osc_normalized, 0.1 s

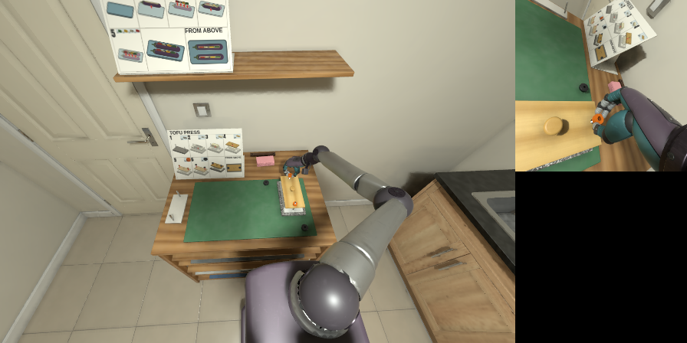R 652 -66 123, 0 0 -100, 56 83 0, 15, tips 16 33 123, 23 63 124, 7 63 124, -10 43 55, -22 42 51. Base. Camera 20 148 932, 63 -3 -77, -5 -100 0

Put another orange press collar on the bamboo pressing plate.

[0.000, 0.000, -0.027, 0.000, 0.000, 0.000, 1.00, 0.000, 0.000, 0.000, 0.000, 0.000, 0.000, 0.000, 0.000, 0.000, 0.000, 0.000, 0.000, 0.000, 0.000, 0.000, 0.000, 0.000, 0.000]
